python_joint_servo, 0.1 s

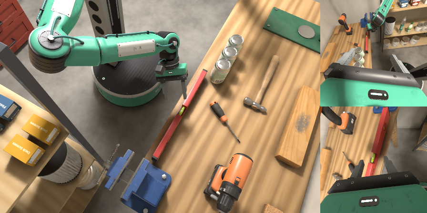R joints 95 70 -117 124 38 -80 -42, 544 -429 117, 49 -42 -76, -85 -41 -33, 60. L joints 55 24 -30 118 -89 85 -32, 495 9 366, 0 -85 -53, -95 16 -25, 110. Torso joints 735. Camera 655 -833 937, -16 37 -91, 87 49 5
right.servo_j([1.665, 1.214, -2.038, 2.168, 0.662, -1.394, -0.740])
right.gripper.move(0.060)
left.servo_j([0.957, 0.416, -0.519, 2.054, -1.545, 1.477, -0.552])
left.gripper.move(0.110)
torso.move(0.735)

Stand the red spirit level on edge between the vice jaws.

right.servo_j([1.658, 1.012, -1.963, 2.025, 0.963, -1.512, -0.635])
left.servo_j([0.959, 0.407, -0.513, 2.054, -1.548, 1.486, -0.545])
torso.move(0.732)
